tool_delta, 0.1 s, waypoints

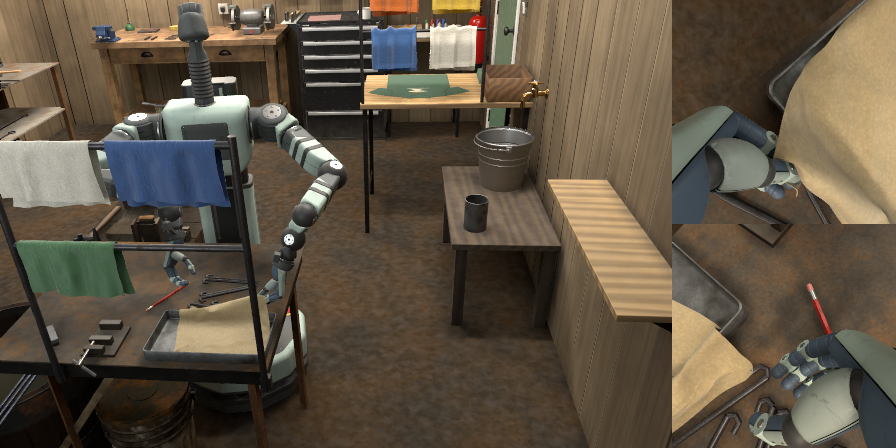R -474 923 1419, 68 57 -46, -70 70 -16, 34, tips 12 16 104, 18 63 105, 3 63 105, -11 63 102. L -266 948 1330, -89 41 -21, -45 -87 19, 0, tips 12 -39 105, 19 -44 106, 3 -38 104, -11 -38 102. Base. Camera 1724, -2 47 88, 100 4 0

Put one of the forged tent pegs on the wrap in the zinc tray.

R495486505497485478502t500499500i500501500m500500500r500501500 L501500500501501499500t505467483i496523489m501508495r500500500 B500501500
